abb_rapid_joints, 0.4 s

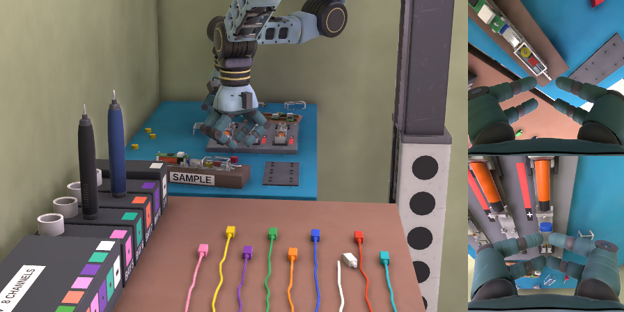R joints 4 2 -42 91 -4 -101 43, 339 -69 46, -1 -20 -98, 100 -4 0, 6, tips 19 -11 108, 19 11 108, -19 6 107, -19 -6 107. L joints 68 70 -119 121 -128 54 -75, 291 279 74, 0 0 -100, -77 -64 0, 22, tips 19 19 109, 19 -19 109, -19 -19 109, -19 19 109. Torso joints 905. Base. Camera 160 1763 526, 9 -95 -30, -100 -9 0
T_ROB_R: MoveAbsJ [4.4,2.3,-41.9,91.4,-3.6,-101.2,43.2], vmax, fine, tool0;
T_ROB_R: g_MoveTo 5.6;
T_ROB_R: Set_thumb [18.5,-10.7,108.2];
T_ROB_R: Set_index [18.6,11.1,108.3];
T_ROB_R: Set_middle [-18.6,6.2,107.2];
T_ROB_R: Set_ring [-18.6,-6.2,107.2];
T_ROB_L: MoveAbsJ [67.7,69.6,-118.9,120.6,-127.9,54.3,-74.6], vmax, fine, tool0;
T_ROB_L: g_MoveTo 22.3;
T_ROB_L: Set_thumb [18.7,19.5,109.3];
T_ROB_L: Set_index [18.6,-19.0,109.2];
T_ROB_L: Set_middle [-18.6,-19.0,109.3];
T_ROB_L: Set_ring [-18.6,18.7,109.2];
Set_torso [904.9];
Set_base [0.0,0.0,0.0];

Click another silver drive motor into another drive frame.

T_ROB_R: MoveAbsJ [4.4,2.3,-42.3,90.8,-3.3,-100.1,42.5], vmax, fine, tool0;
T_ROB_R: g_MoveTo 0.0;
T_ROB_R: Set_thumb [18.5,-7.7,106.3];
T_ROB_R: Set_index [18.6,6.2,105.3];
T_ROB_R: Set_middle [-18.6,3.5,105.4];
T_ROB_R: Set_ring [-18.6,-3.5,105.4];
T_ROB_L: g_MoveTo 22.2;
T_ROB_L: Set_thumb [18.9,20.2,109.3];
T_ROB_L: Set_index [18.6,-19.5,109.4];
T_ROB_L: Set_middle [-18.6,-18.7,109.1];
T_ROB_L: Set_ring [-18.6,18.3,108.9];
